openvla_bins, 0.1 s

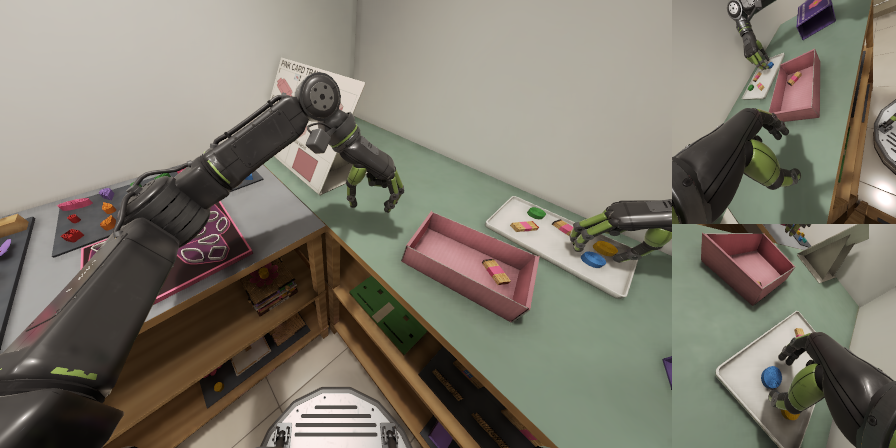R 549 55 466, 1 70 71, -84 -38 38, 49, tips 14 15 124, 24 79 125, 7 79 125, -10 40 66, -22 39 60. L 74 -44 477, 2 72 69, -99 -7 11, 56, tips 15 -11 125, 24 -82 125, 7 -83 125, -10 -40 66, -22 -39 60. Base. Head 0 45. Camera 1203, 0 -71 -71

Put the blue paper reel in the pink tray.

128 129 129 128 128 128 132 128 128 128 128 128 128 128 128 128 128 128 128 128 128 128 128 128 128 128 128 128 149 128 128 128 128 128 128 128 128 128 128 128 128 128 128 128 128 128 128 128 128
